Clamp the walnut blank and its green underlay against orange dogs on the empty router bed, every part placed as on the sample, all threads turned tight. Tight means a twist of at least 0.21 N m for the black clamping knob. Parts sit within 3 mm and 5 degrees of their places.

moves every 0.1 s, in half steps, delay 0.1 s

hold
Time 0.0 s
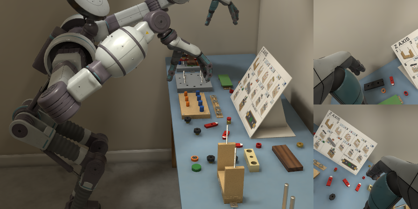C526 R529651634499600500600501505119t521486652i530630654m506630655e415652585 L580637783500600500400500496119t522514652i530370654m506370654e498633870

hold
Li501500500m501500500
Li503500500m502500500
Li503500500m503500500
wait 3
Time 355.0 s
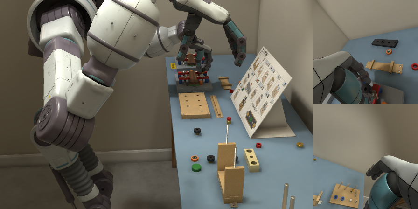C526 R534587504500600500597500476119t521486652i530630654m506630655e444622485 L557697782499600503431501427023t522464653i534421654m509421655e431678784

L498504496504500502500
hold
L500500500500500500500
hold
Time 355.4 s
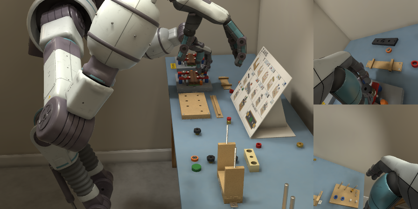C526 R534587504500600500597500476119t521486652i530630654m506630655e444622485 L557698781498600505432503427023t522464653i534421654m509421655e432678784

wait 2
L500504500
L500508500
L500510500
L500510500
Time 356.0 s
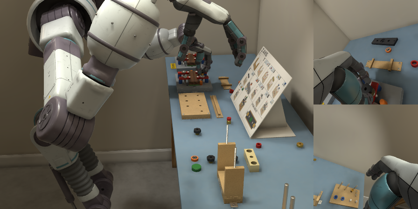C526 R534587504500600500597500476119t521486652i530630654m506630655e444622485 L557699781498600505432503427023t522464653i534421654m509421655e431678783

Lt499493498i499503499
L500500500t500491498i499504499m500507497
hold
hold
hold
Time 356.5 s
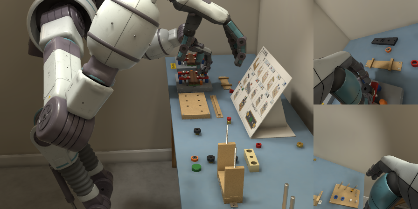C526 R534587504500600500597500476119t521486652i530630654m506630655e444622485 L557699782498600505432503427023t521464653i533421654m509421655e431679783

hold
hold
L500500500500520502500
L502500500498542502500
L500502500498564504500t500493498i500503499m500506497
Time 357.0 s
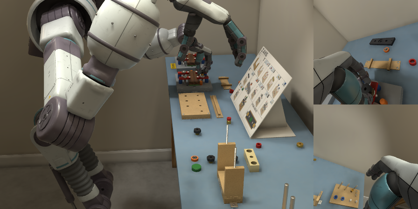C526 R534587504500600500597500476119t521486652i530630654m506630655e444622485 L557699782498600505422502437023t521464653i533421654m509421655e428676787

L500502500498576504500t500492498
L500502500496584504500t500491498
L498502498496580504500
L498500498496552502500m500506498
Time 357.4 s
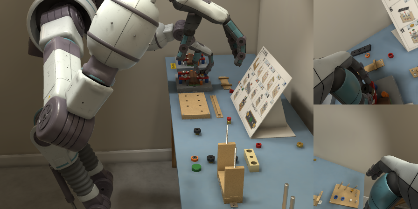C526 R534587504500600500597500476119t521486652i530630654m506630655e444622485 L557700781497600506401498488023t521465653i534421654m509421654e422661800

hold
Lt500492498
Lt500491498
Lt500493499m500505499
Lt500498500i500501500m500502500
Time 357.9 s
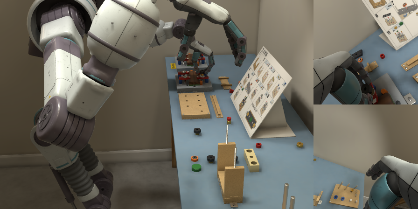C526 R534587504500600500597500476119t521486652i530630654m506630655e444622485 L557699781498600505400498497024t521465653i534421654m509421655e421659802

Lt500501500i500499500m500500499
L500502498m500499500
Lt500501500i500499500
Li500499500m500499500
Lt500503500i500497500m500497500
Lt501504499i500495500m500493499
Lt501504500m500493500
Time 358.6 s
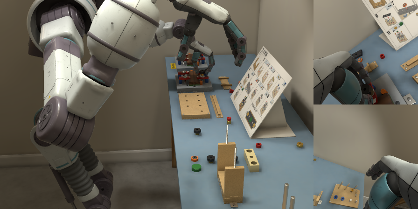C526 R534587504500600500597500476119t521486652i530630654m506630655e444622485 L557700781498600505400498497030t521468653i534418654m509418654e421659801

Li500497501m500497500
L502500500t500501500
L512504501
L522506504
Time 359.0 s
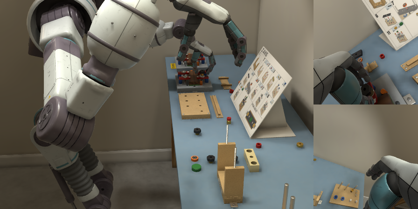C526 R534587504500600500597500476119t521486652i530630654m506630655e444622485 L557700781498600505400498497037t521471653i534414655m509413654e422659801

L528504519
L531502531
L541502528t499492500i500499500
L551504511t500487499
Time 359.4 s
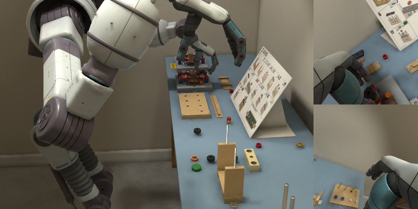C526 R534587504500600500597500476119t521486652i530630654m506630655e444622485 L562700785497600505400497497047t520481654i534414655m509413654e427659801

L550504485t503485499
L538504463t507486499
L511502453t506493500
L482500456t504499500
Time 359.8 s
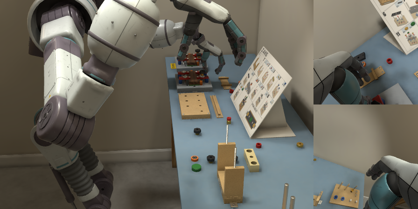C526 R535587504500600500597500476119t521486652i530630654m506630655e444622485 L571701782497600505400497497033t521466653i534413655m509413654e435662798

L460500474t500504500
L450500493t499506500
L456500518t498507501
L466500537t496508501
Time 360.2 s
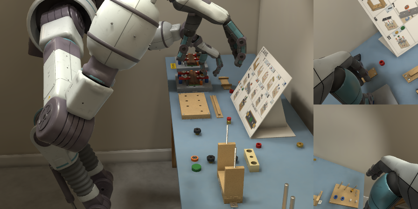C526 R534587504500600500597500476119t521486652i530630654m506630655e444622485 L564701777498600505400498497032t525465652i534413655m509413654e427661800

L491500547t493507501
L515500548t490503500
L541500534t491497499
L555502513t494491499
